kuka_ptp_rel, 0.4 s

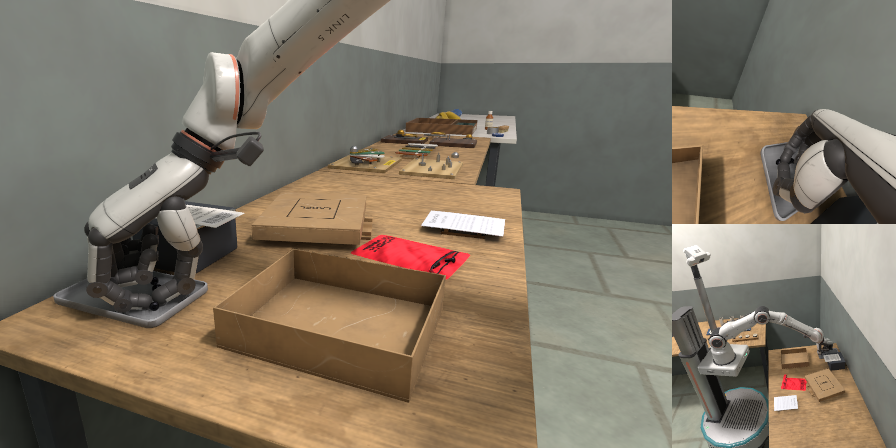R joints -14 60 65 33 43 -90, 771 286 3, -1 -3 -100, 49 87 -3, 0, tips 24 56 155, 27 77 157, 9 62 105, -14 57 93, -30 56 84. Torso joints 500. Base. Camera 303 551 283, 54 -78 -33, -82 -57 1

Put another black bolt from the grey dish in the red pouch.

PTP_REL {A1 0.01, A2 -0.05, A3 0.18, A4 0.15, A5 -0.10, A6 -0.13}
SET_thumb({thumb_x -0.1, thumb_y 1.2, thumb_z -0.8})
SET_index({index_x 0.0, index_y -1.1, index_z -0.7})
SET_middle({middle_x 0.2, middle_y 0.1, middle_z -6.1})
SET_ring({ring_x 0.1, ring_y 0.1, ring_z -5.4})
SET_little({little_x 0.7, little_y 1.3, little_z -5.2})
